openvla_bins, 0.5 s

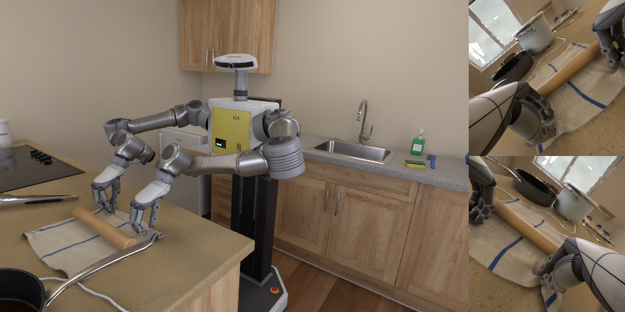R -439 179 978, -4 96 28, -56 21 -80, 0, tips 18 45 135, 26 55 136, 6 54 135, -12 51 132. L -276 218 867, -4 96 28, 65 -19 74, 20, tips 16 -33 134, 26 -70 136, 7 -69 135, -11 -72 132. Base. Camera 1400, 4 -96 -28

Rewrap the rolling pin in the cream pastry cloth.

128 128 128 128 128 128 0 128 128 128 128 128 128 128 128 128 128 128 128 129 128 128 128 128 128 87 128 131 128 127 128 127 128 127 128 128 126 127 128 128 128
